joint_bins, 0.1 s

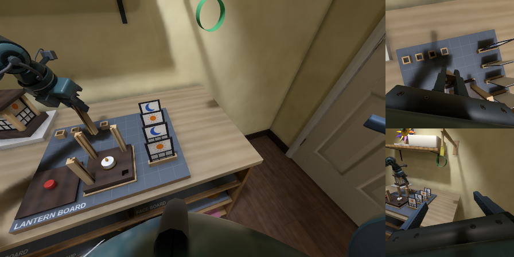R joints -25 35 83 144 -64 69 -35, 278 -347 346, 87 49 -7, 48 -81 33, 110. L joints 77 60 -62 99 -104 85 23, 542 317 187, 40 -8 -91, -21 -98 0, 17. Torso joints 324. Base. Camera 111 -8 476, 72 -7 -69, -10 -100 0

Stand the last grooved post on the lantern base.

128 128 128 128 128 128 128 255 128 131 130 137 134 130 122 21 128 128 128 128
